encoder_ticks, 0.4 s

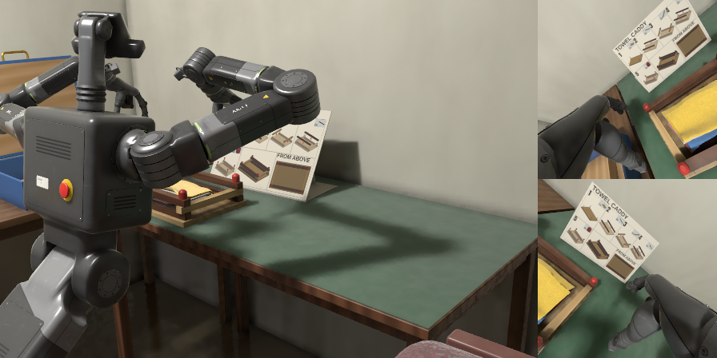R joints 120 31 -79 121 -101 99 -93, 432 -58 1018, 0 0 -100, 100 2 0, 94, tips 15 -8 124, 24 102 125, 7 102 125, -10 40 66, -21 39 60. L joints 114 85 -72 117 88 -85 29, 432 384 1019, 1 -1 -100, -100 7 -1, 95, tips 15 8 124, 24 -102 125, 7 -102 125, -10 -40 66, -22 -39 60. Torso joints 183. Base. Camera -666 -1139 1349, 73 62 -29, 64 -76 -3
3409,2398,1153,3423,897,3174,988,94,15,-8,124,24,102,125,7,102,125,-10,40,66,-21,39,60,3340,3017,1224,3382,3050,1086,2376,95,15,8,124,24,-102,125,7,-102,125,-10,-40,66,-22,-39,60,183,0,0,2048

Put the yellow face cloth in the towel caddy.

3425,2480,1182,3434,931,3188,929,96,15,-12,123,24,105,124,7,106,125,-10,40,66,-21,39,60,3357,3022,1249,3338,3053,1039,2352,96,15,11,123,24,-106,124,6,-106,125,-10,-40,65,-21,-39,60,183,0,0,2048
